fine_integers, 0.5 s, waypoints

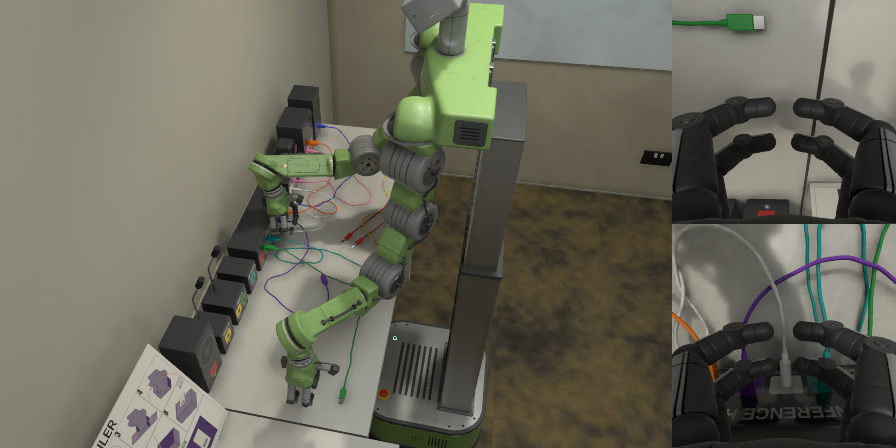R 495 -26 902, -21 0 -98, 0 100 0, 15, tips 19 -16 131, 18 15 131, -18 16 131, -18 -15 131. L 275 544 925, 0 0 -100, -1 100 0, 13, tips 19 15 130, 18 -15 131, -18 -15 130, -18 15 131. Base. Camera -31 1261 2249, 20 -69 -70, -97 -24 -4
49493,-2629,90229,22,-29310,-72,1492,1864,-1553,13072,1842,1539,13073,-1842,1615,13102,-1842,-1508,13064,27528,54424,92505,106,-31395,14,1318,1875,1461,13009,1842,-1457,13059,-1842,-1474,13028,-1842,1482,13063,0,0,0

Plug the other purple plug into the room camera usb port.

43273,3485,93174,-4197,-29594,-425,1422,1862,-1555,13072,1842,1530,13098,-1842,1496,13053,-1842,-1464,13033,27491,54410,92529,105,-31398,13,1354,1874,1477,13021,1842,-1483,13073,-1842,-1500,13042,-1842,1507,13077,23,-1,0
